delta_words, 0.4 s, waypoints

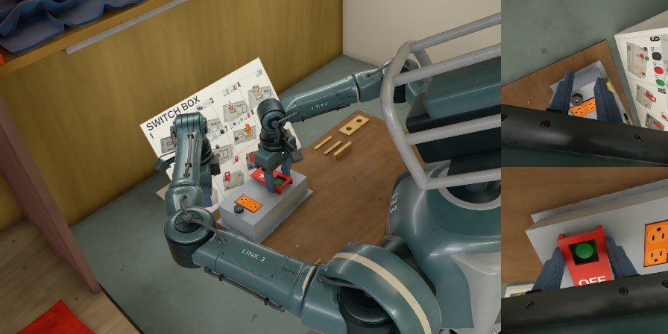R -30 865 956, 0 100 0, -67 0 -74, 53. L -203 814 864, 0 100 0, -10 0 99, 29. Base. Camera 957, -8 64 76, 99 12 0

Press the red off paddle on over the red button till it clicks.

R down 1 open 14 L down 1 B500500500
